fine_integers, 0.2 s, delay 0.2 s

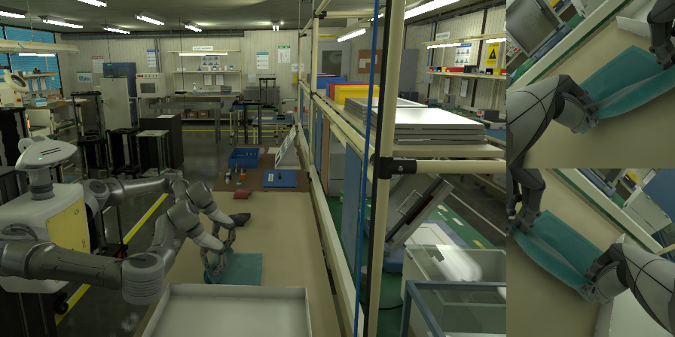R 578 78 862, -11 0 -99, 99 1 -11, 7, tips 17 38 134, 24 61 135, 6 61 135, -11 56 132. L 588 256 862, -11 0 -99, -99 0 11, 6, tips 16 -38 135, 25 -61 135, 7 -60 136, -11 -55 132. Base. Camera 817 -1100 1560, -7 96 -27, 100 7 -1
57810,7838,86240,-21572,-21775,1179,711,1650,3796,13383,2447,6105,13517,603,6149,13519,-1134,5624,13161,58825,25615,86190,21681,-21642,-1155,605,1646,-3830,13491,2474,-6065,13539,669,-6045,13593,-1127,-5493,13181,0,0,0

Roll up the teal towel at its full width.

61879,7874,86646,-19873,-20075,4192,0,1760,4748,13074,2374,5571,13342,593,5788,13370,-1134,5594,13150,62394,25586,86526,19906,-19899,-4190,183,1669,-4130,13417,2460,-5993,13518,669,-5842,13493,-1127,-5397,13081,9,-11,-3
